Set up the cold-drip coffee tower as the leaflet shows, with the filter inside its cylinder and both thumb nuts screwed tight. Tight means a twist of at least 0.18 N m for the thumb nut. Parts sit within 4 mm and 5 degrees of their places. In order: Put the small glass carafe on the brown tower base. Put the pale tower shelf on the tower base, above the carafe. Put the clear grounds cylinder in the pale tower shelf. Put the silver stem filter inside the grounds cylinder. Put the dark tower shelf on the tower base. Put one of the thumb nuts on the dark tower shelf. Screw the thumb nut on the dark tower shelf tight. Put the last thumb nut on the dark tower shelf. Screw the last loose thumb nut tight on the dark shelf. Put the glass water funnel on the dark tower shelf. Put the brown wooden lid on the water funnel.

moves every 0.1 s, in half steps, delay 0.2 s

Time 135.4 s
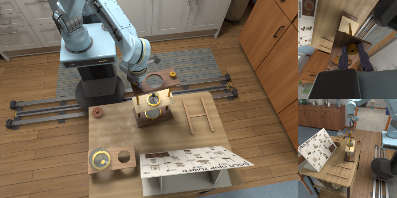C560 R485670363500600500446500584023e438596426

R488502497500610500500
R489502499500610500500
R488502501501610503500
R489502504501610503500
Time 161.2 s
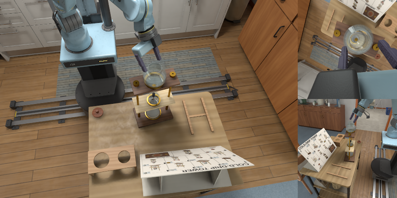C560 R504646379538586465431501428068e418580440

R415538510506514496500
R413554504507516495500
R420566501507518495500
R428572496507518495500
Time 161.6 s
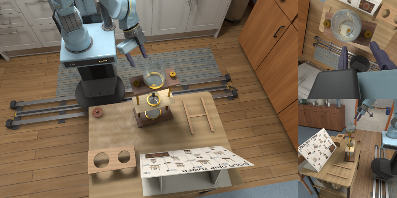C560 R488651382537586465424506435037e409576447

R436578493508518493500
R439586493508520493500
R442588492507520495500
R446588492506520496500
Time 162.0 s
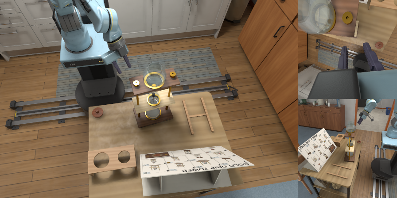C560 R472668381536586464416513447036e406577445

R446590492506522496500
R448590492506522496500
R447590494505520498500
R446588496504520502500
